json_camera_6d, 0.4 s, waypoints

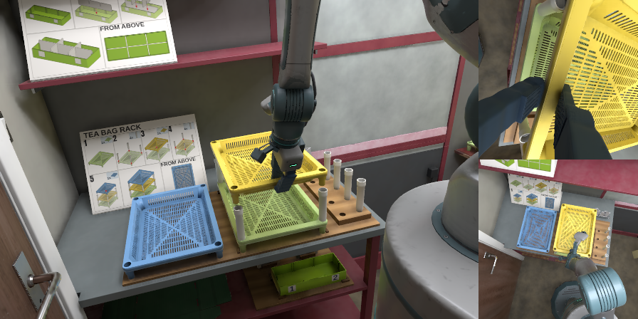R 100 52 823, -2 66 75, -24 -73 64, 19. Base. Camera 612, -10 -90 -42
{"arm": {"position": [0.100, 0.052, 0.823], "rotation": [-0.970, 0.171, -0.173, -0.243, -0.728, 0.641], "gripper": 0.019}, "base": [0.000, 0.000, 0.000]}

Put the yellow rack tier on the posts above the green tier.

{"arm": {"position": [0.103, 0.050, 0.824], "rotation": [-0.970, 0.175, -0.169, -0.243, -0.735, 0.633], "gripper": 0.000}, "base": [0.000, 0.000, 0.000]}
